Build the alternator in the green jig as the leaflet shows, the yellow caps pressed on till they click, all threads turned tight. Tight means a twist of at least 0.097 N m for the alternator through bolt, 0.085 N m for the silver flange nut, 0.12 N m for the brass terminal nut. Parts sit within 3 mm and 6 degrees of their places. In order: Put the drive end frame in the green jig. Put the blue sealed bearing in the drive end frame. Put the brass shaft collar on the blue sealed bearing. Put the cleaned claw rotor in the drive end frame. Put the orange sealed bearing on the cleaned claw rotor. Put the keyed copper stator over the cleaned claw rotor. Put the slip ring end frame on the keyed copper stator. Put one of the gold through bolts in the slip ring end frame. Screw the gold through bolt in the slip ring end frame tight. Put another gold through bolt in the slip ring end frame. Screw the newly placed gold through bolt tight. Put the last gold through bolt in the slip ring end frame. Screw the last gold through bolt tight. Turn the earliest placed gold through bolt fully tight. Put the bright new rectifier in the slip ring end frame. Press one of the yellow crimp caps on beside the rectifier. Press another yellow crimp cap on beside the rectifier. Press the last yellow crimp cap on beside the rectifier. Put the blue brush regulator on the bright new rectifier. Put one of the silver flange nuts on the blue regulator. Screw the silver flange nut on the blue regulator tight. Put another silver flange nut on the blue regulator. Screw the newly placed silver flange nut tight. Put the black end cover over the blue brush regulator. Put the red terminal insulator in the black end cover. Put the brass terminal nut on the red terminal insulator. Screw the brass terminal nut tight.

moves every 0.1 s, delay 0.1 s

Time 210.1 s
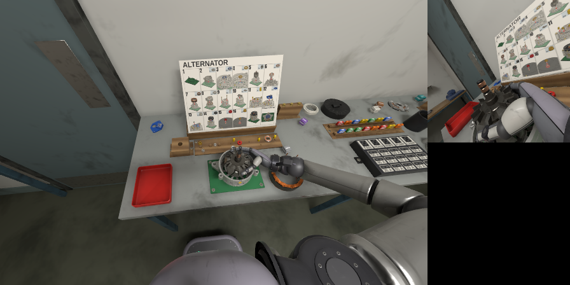C555 R527629318409517463463499593081t511496604i516594600m502593604r488594600e610582262 E494554

R499502499t500499500i500501499m500501499r500501499
Rt500498500i500502499m500502499r500502499
Rt500497500i500502498m500503498r500503498
R499501499t500495499i500506496m500505496r500506496
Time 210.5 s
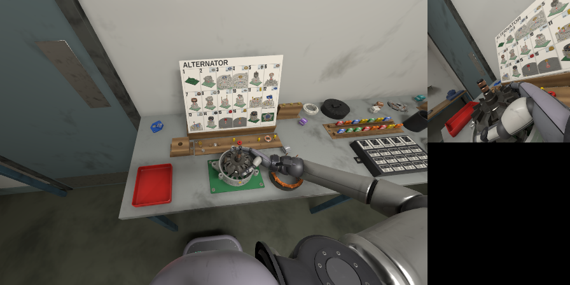C555 R527629318409517463463498593081t511493604i516597598m501596602r488596599e610582263 E494554

Rt501485493i501512492m501507495r501508494
Rt500484491i502511493m502503497r501510493
R500501501499501500500t500491495i502505498m502500500r501508494
R500501501t501498498i501498502r500506495
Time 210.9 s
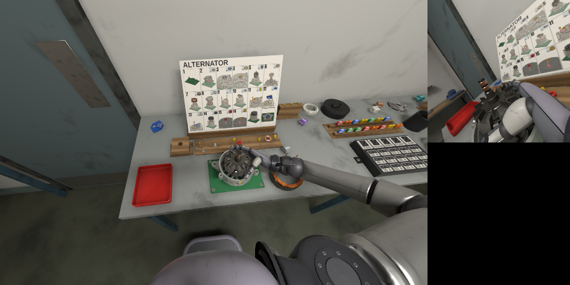C555 R526629318409517463462498593081t512478597i517608591m503601598r490604594e610582263 E494554

Rt501502501i501494505
Ri500493505r498503498
Ri500494504
Ri500496503r497502499
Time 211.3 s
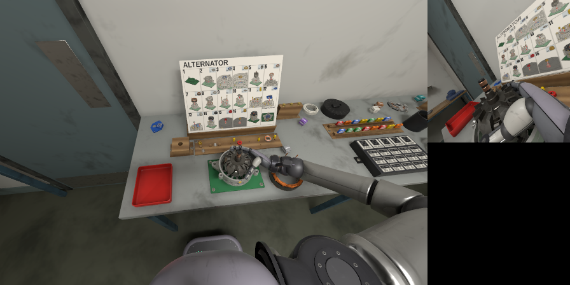C555 R526629318408517464463498593081t513479597i518602596m503600599r491606591e610582263 E494554

Rr497502500
Ri500498502r497501500
Rr496501500
Ri500497501
R500496500i500497501r496501500
R500481500i500497501r496501500
